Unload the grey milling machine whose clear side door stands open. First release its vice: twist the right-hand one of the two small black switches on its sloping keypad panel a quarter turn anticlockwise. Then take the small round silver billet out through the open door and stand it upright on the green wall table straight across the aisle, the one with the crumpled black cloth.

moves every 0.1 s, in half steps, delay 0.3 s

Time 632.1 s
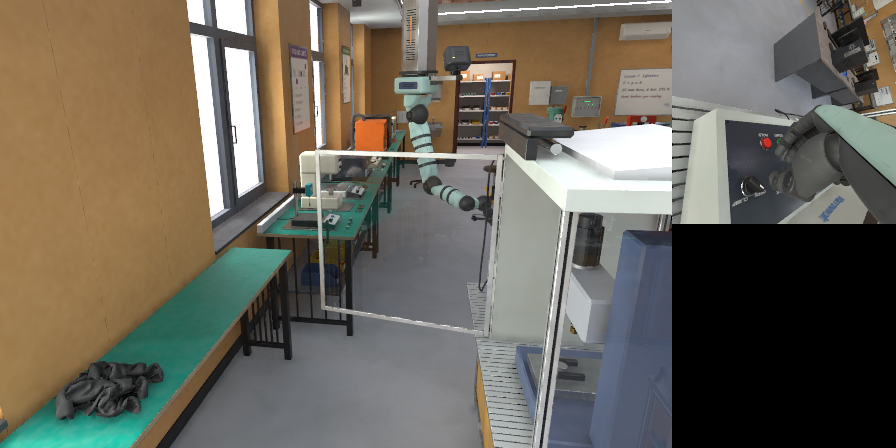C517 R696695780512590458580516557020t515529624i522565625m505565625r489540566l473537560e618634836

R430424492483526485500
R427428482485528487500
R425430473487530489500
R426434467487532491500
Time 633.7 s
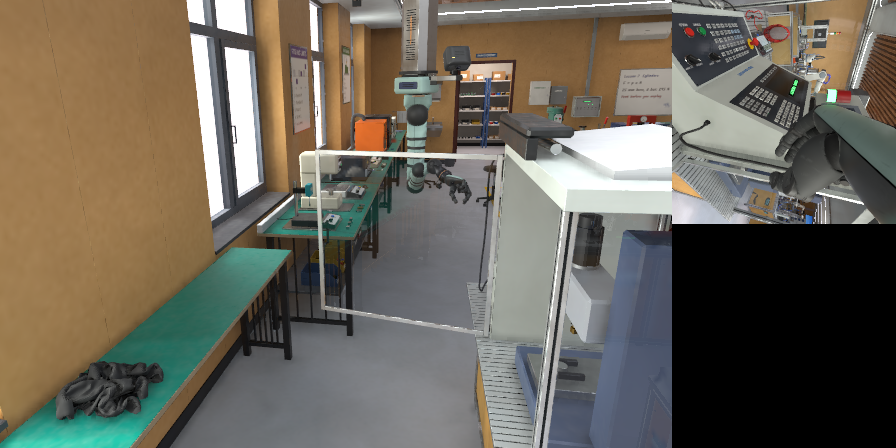C517 R636633761486559421597493478020t515529624i522565625m505565625r489540566l473537560e603639867

R461416456483518489500
R465410452483516487500
R471410452483514485500
R475408452483512485500
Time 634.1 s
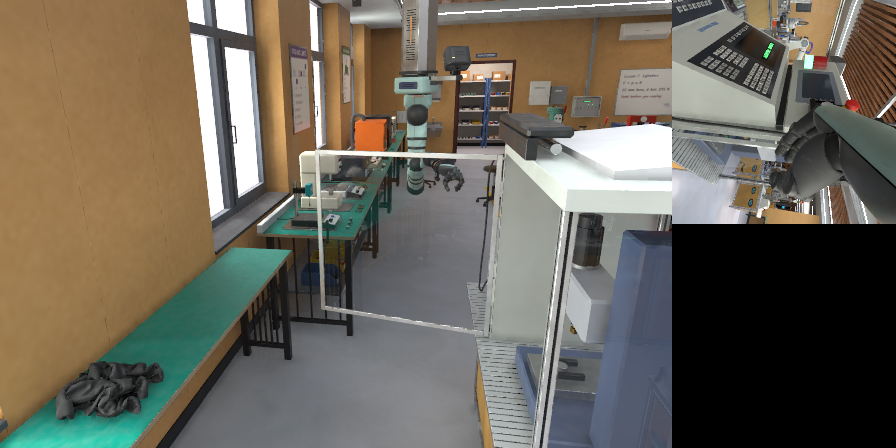C517 R624616750476551418590481462020t515529624i522565625m505565625r489540566l473537560e602639859

R481408455483512485500
R485406453483510483500
R489408453483508483500
R489404453485506483500
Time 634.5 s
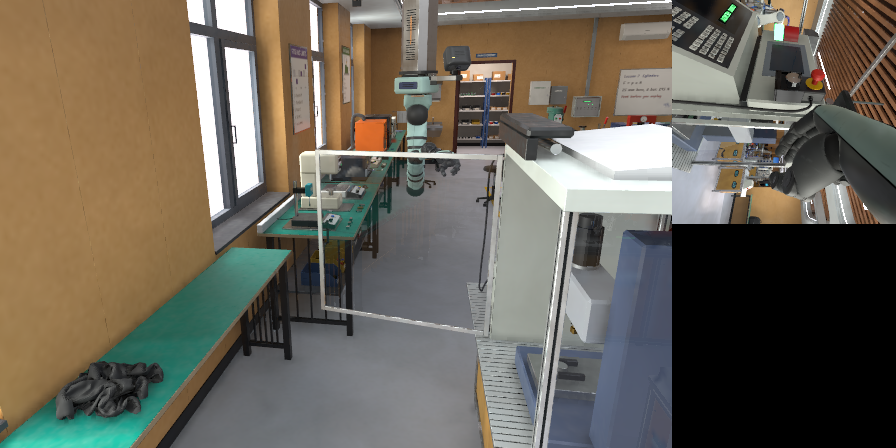C517 R617596740472544415583466456020t515529624i522565625m505565625r489540566l473537560e600637844

R495406454487504481500
R493406449487504481500
R497408450489504481500
R495408448491504481500
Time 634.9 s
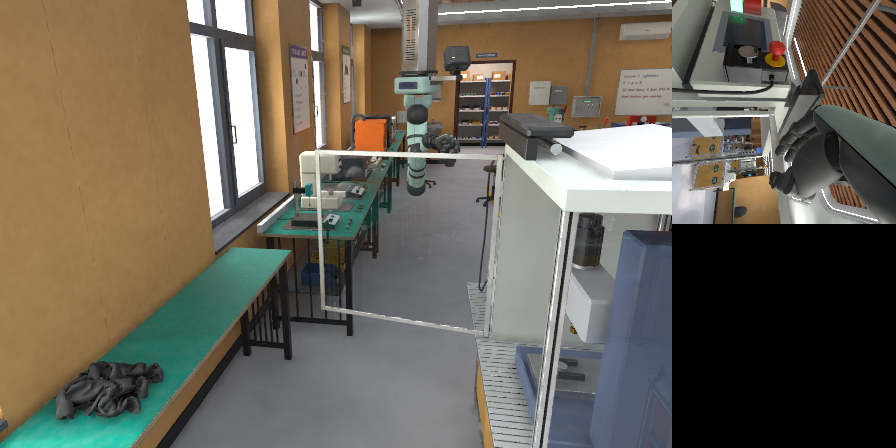C517 R615575729472537412575451455020t515529624i522565625m505565625r489540566l473537560e598632827

R493412442495504480500
R492414435497504480500
R492418429501504480500
R491426423503504480500
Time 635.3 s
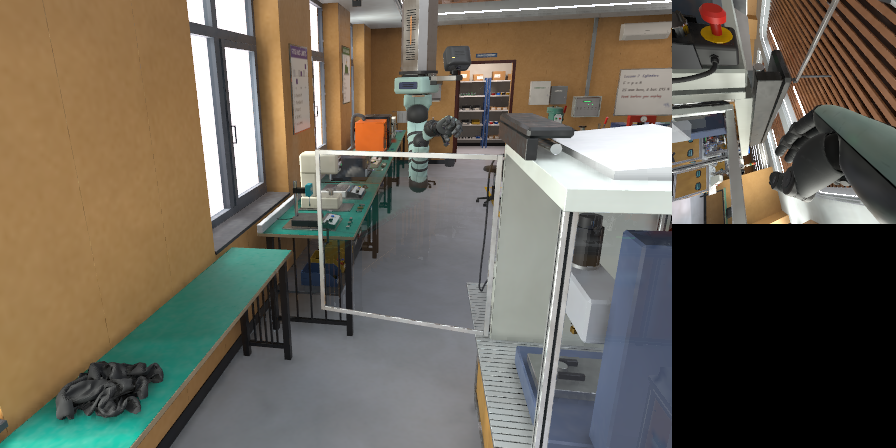C517 R614554717475535410565437458020t515529624i522565625m505565625r489540566l473537560e598623810

R489430419505504482500
R489436415507504482500
R489440411509504483500
R492444407509502485500
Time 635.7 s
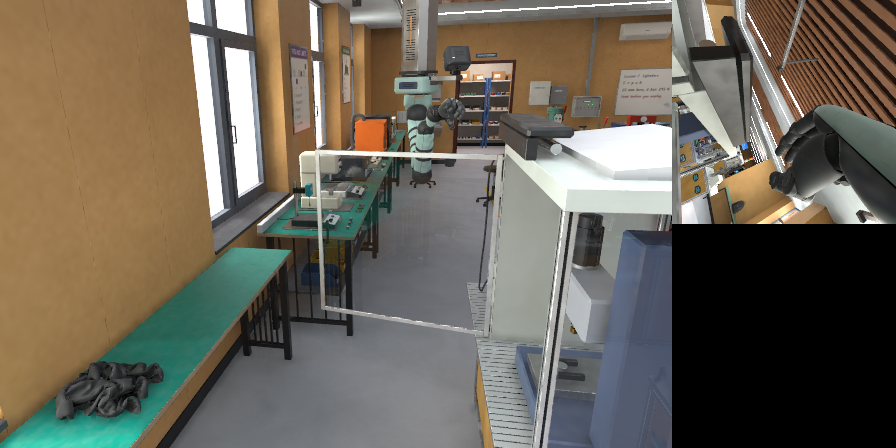C517 R612537702478539411553428455020t515529624i522565625m505565625r489540566l473537560e599608792

R492446407509502485500
R494446407507502484500
R496446408505502484500
R495446410505502484500
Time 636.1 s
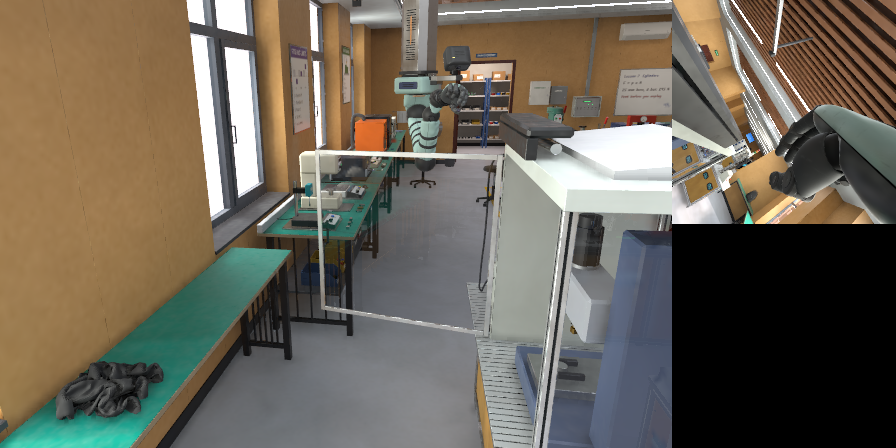C517 R611523682481548414543425449020t515529624i522565625m505565625r489540566l473537560e600589779

R495446414503504486500
R493448419501504486500
R492452429499506486500
R490456437499506488500
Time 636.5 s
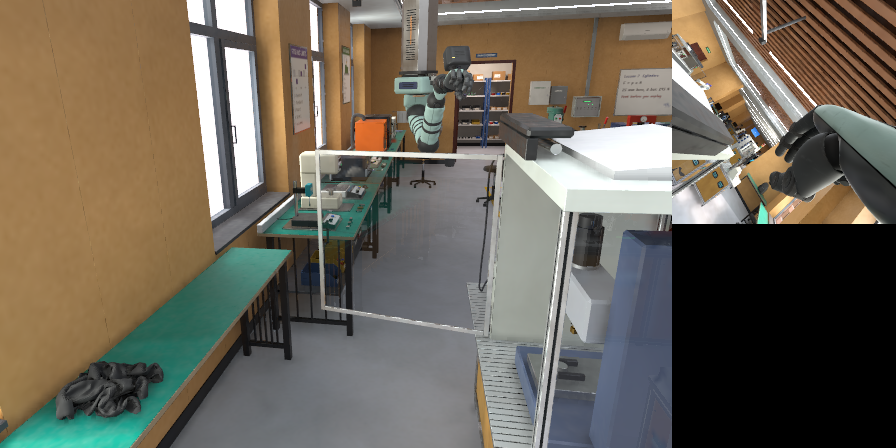C517 R610512662487555418532424444020t515529624i522565625m505565625r489540566l473537560e601567771

R491464447499506490500
R486468459496508492500
R488474467496508492500
R491484479
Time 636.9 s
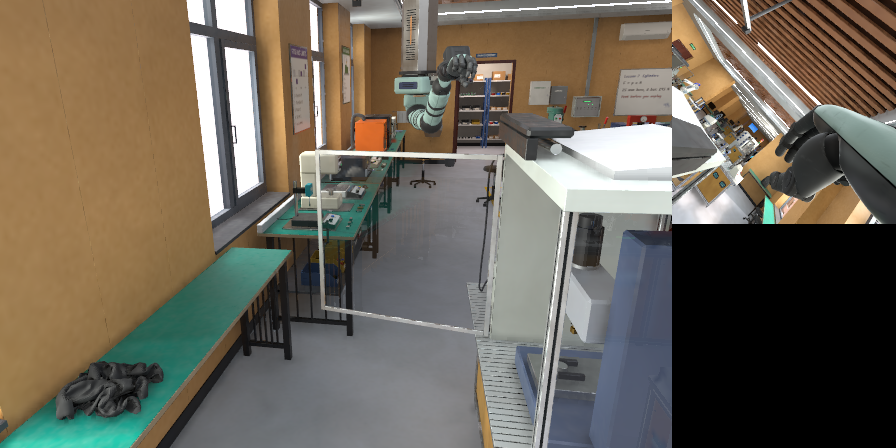C517 R608501646490557419522421442020t515529624i522565625m505565625r489540566l473537560e602543768

hold
R498504498500502500500
hold
R502500500
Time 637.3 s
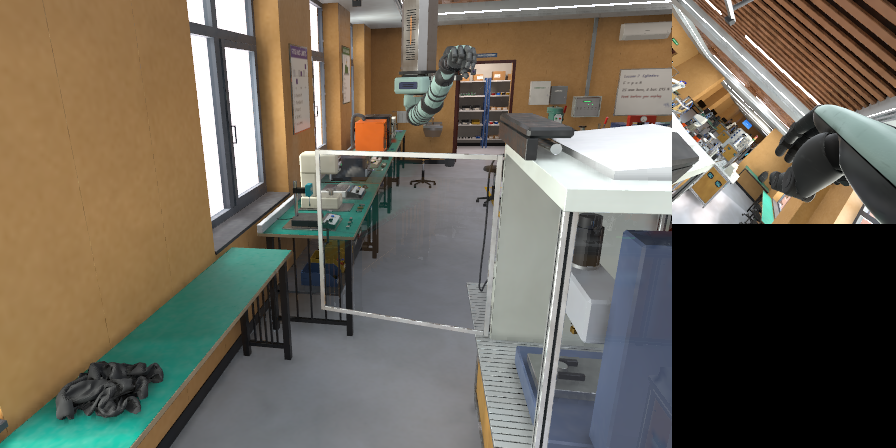C517 R606494639489556418515419443020t515529624i522565625m505565625r489540566l473537560e603525770

hold
hold
B501498500
B502494500
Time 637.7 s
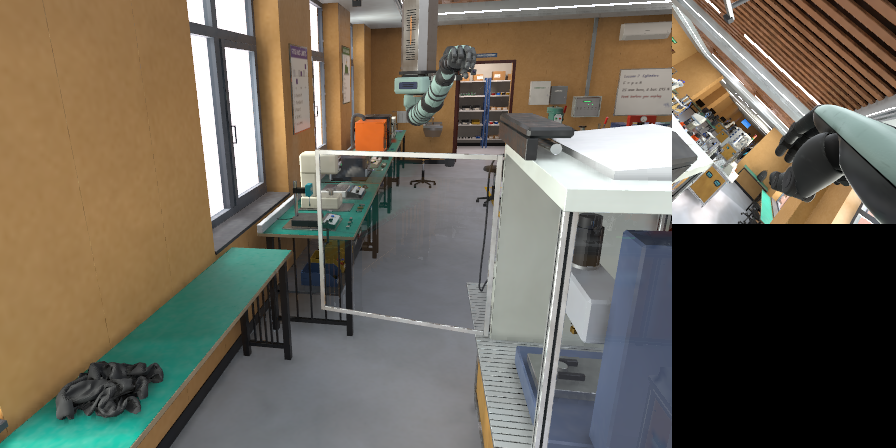C517 R606495639488556418514419442020t515529624i522565625m505565625r489540566l473537560e604524770

B504489500
B507484500
B509479500
B510474500
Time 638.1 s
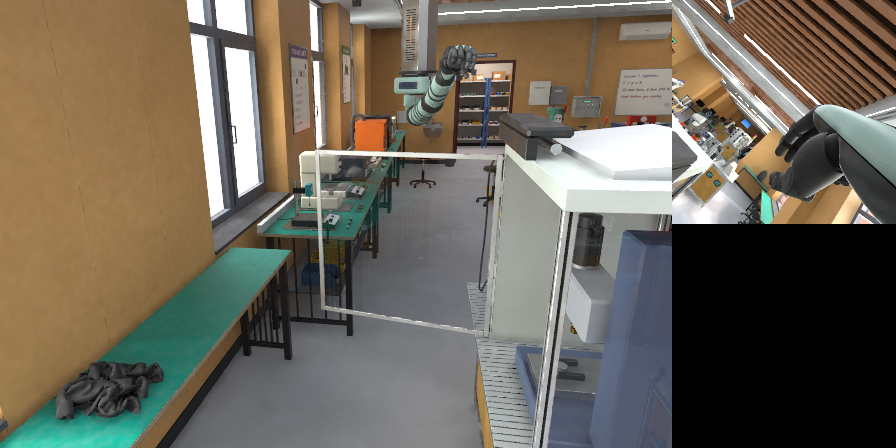C517 R605495638489556418514419442020t515529624i522565625m505565625r489540566l473537560e603525769

B512469499
B514464499
B516460500
B517457500
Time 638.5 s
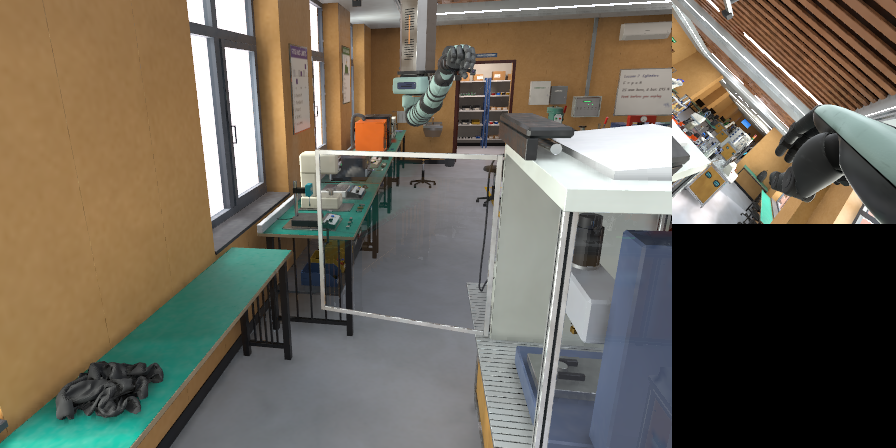C517 R602495629488556418514419443020t515529624i522565625m505565625r489540566l473537560e600525760

B518453499
B520450499
B522446500
B523443500
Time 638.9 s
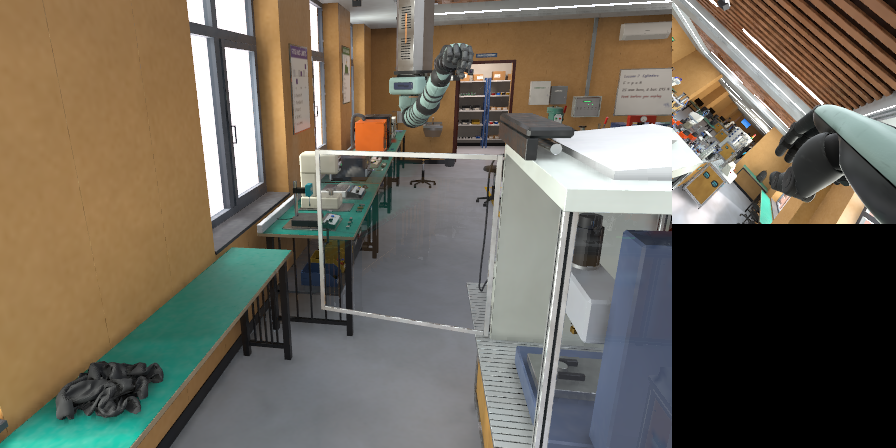C517 R595495612488556418514419443020t515529624i522565625m505565625r489540566l473537560e593525743

B523440499
B524438499
B525436499
B526435499
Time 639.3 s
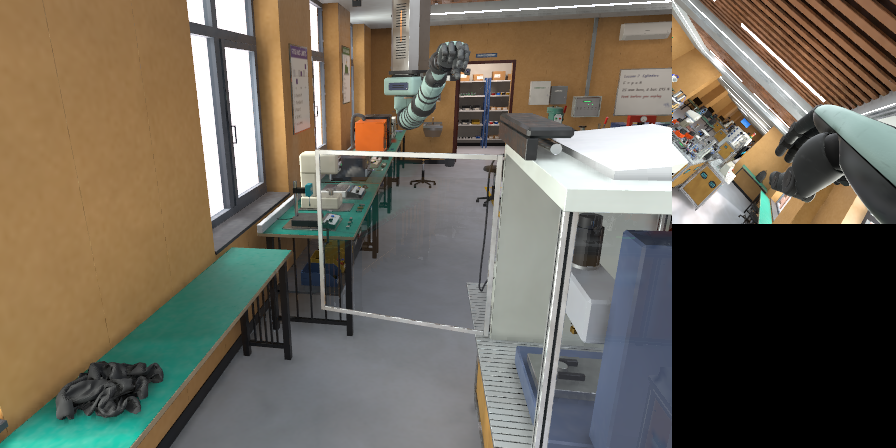C517 R586495588488556418514419442020t515529624i522565625m505565625r489540566l473537560e584525719

B527433499
B527432499
B527432499
B527432500
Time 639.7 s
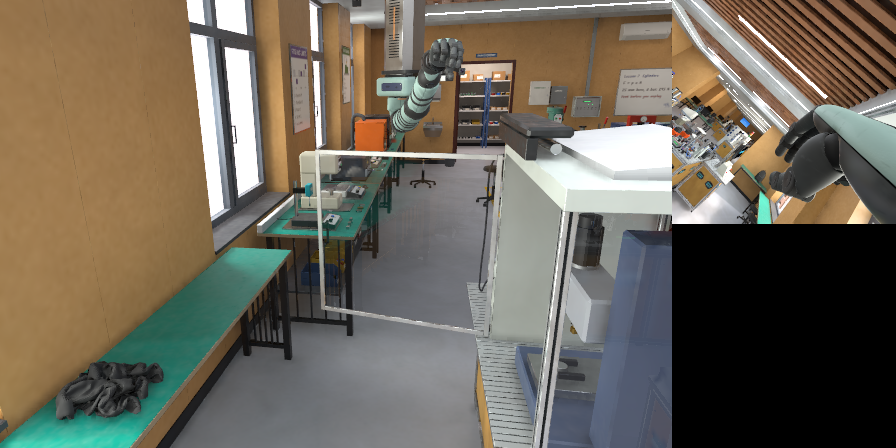C517 R574495560488556418514419442020t515529624i522565625m505565625r489540566l473537560e573525691

B527432500
B527433499
B526434499
B525435499
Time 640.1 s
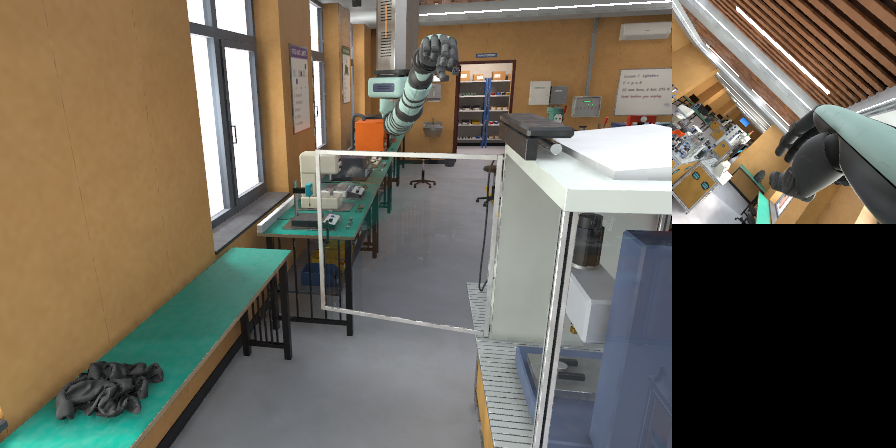C517 R562495530488556418514419442020t515529624i522565625m505565625r489540566l473537560e561525661

B525436499
B525439499
B523441500
B522444500
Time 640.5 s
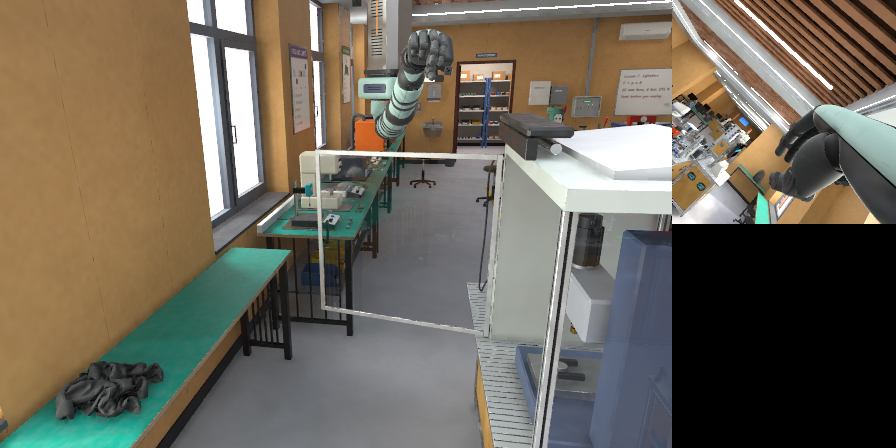C517 R550495500488556418514419442020t515529624i522565625m505565625r489540566l473537560e549525632

B521447499
R500500500 B520451499
B518454500
B516458500
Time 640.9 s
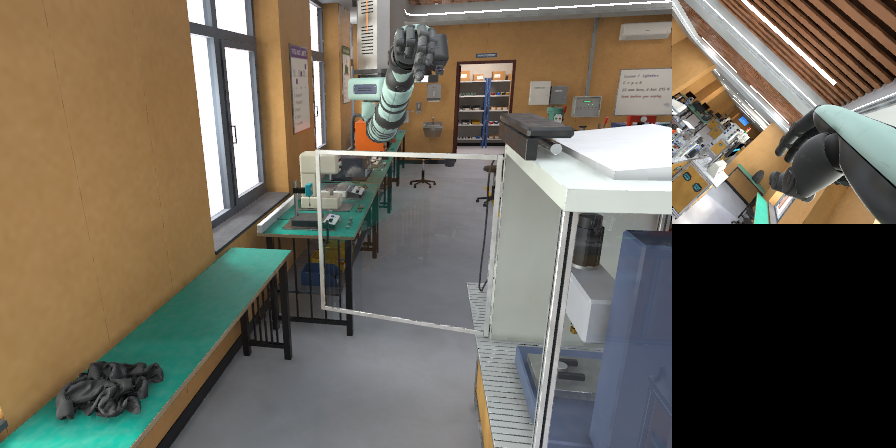C517 R539495474487556418513419442020t515529624i522565625m505565625r489540566l473537560e539525605

B515462499
B513467499
B512471500
B510476500
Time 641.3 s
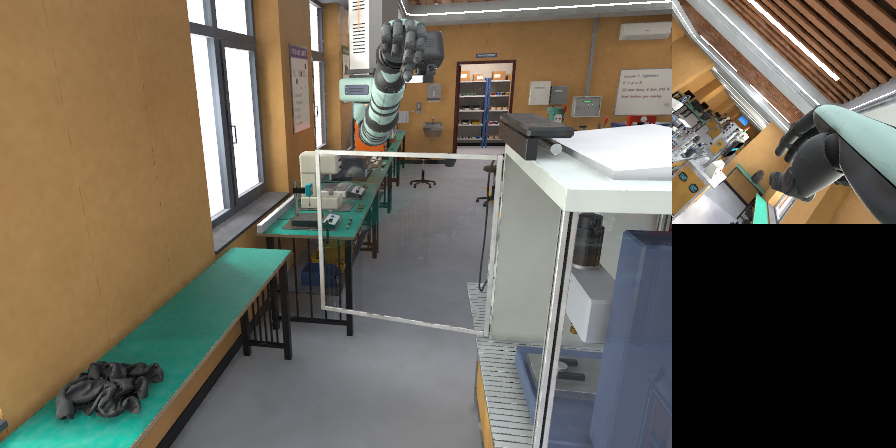C517 R531495453487556418513419442020t515529624i522565625m505565625r489540566l473537560e531524585

B508480500
B505485500
B504491500
B502496500
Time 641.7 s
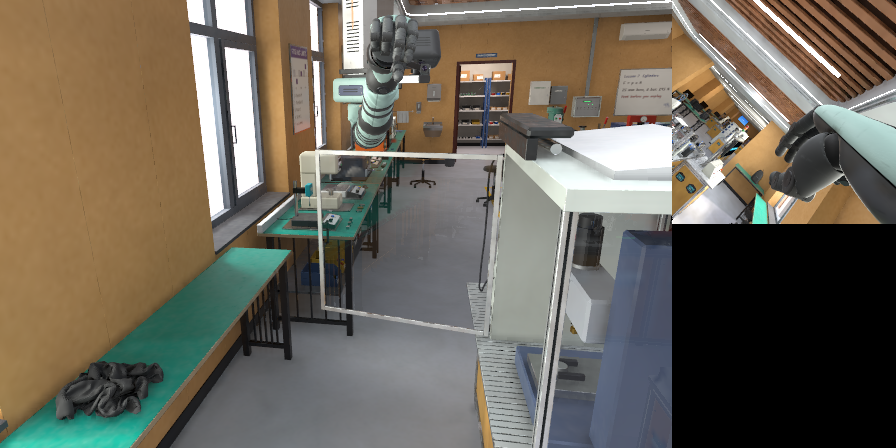C517 R525495440487556418513419442020t515529624i522565625m505565625r489540566l473537560e525524572

hold
hold
hold
hold
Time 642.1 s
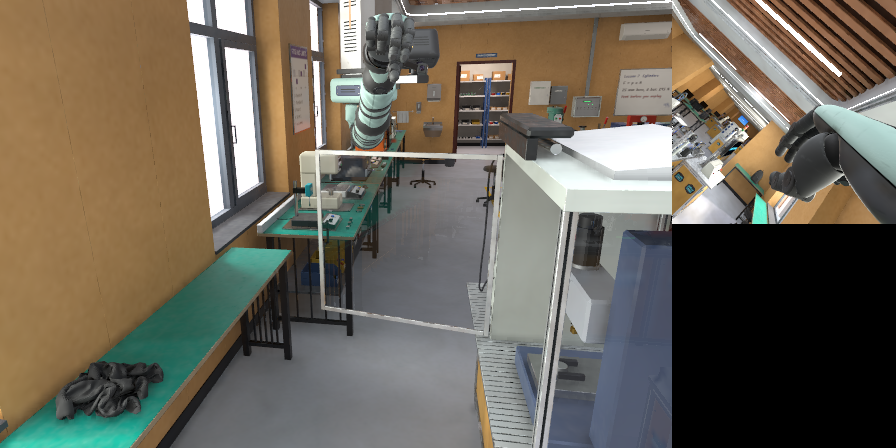C517 R524495436487556418513419442020t515529624i522565625m505565625r489540566l473537560e524524567

hold
R500504500
R500512500e500512500
R500520500e500518502
R500526500e500524502
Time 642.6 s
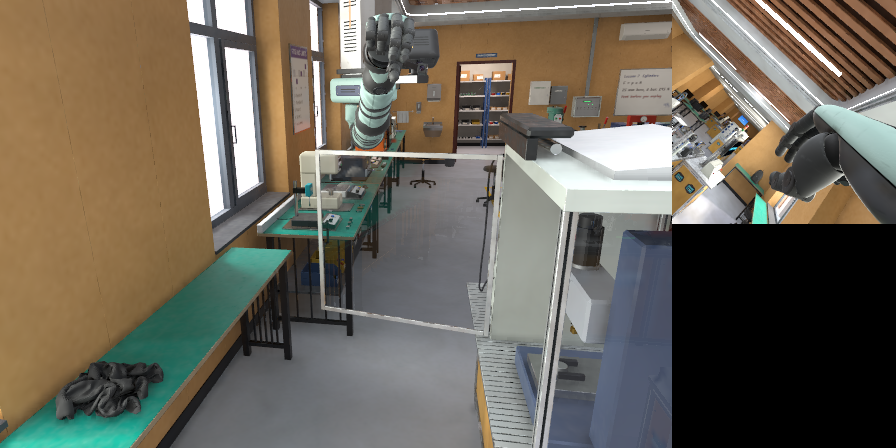C517 R524495436487556418513419442020t515529624i522565625m505565625r489540566l473537560e524524567

R500530500e500532500
R500540500e500544498
R500546500e500554496
R500544500e500550498
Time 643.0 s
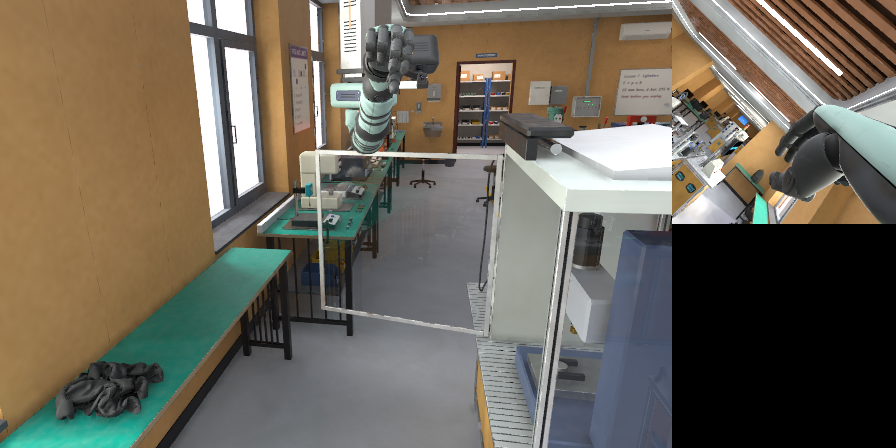C517 R524500436487556418513419442020t515529624i522565625m505565625r489540566l473537560e524528567

R500538500e500540500
R500534500e502534502
R500536500e500536500
R500534500e500536500
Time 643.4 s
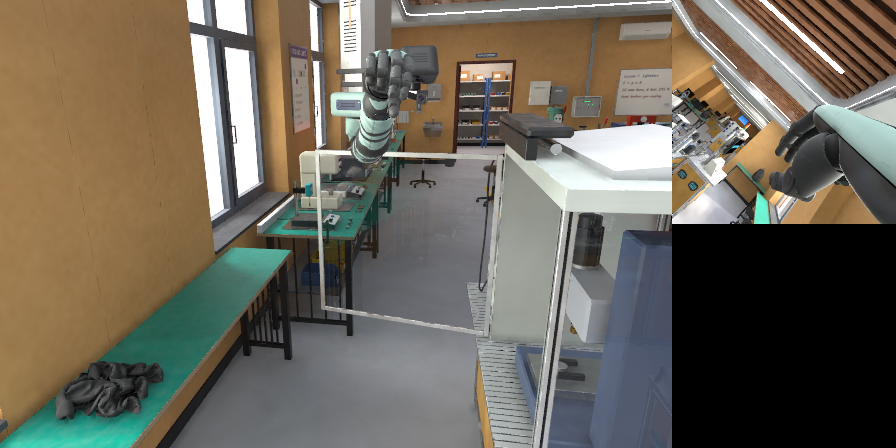C517 R524509436487556418513419442020t515529624i522565625m505565625r489540566l473537560e524539567

R500534500e500536500
R500530500e500530500
R500534500e500532502
R500536500e500538500
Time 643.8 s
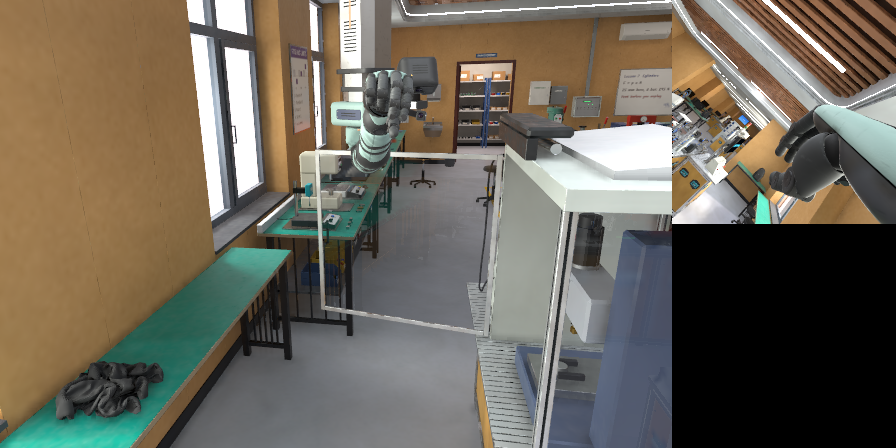C517 R524517436487556418513419442020t515529624i522565625m505565625r489540566l473537560e524547567

R500536500e500536500
R500534500e500534500
R500532500e500532500
R500532500e500530500
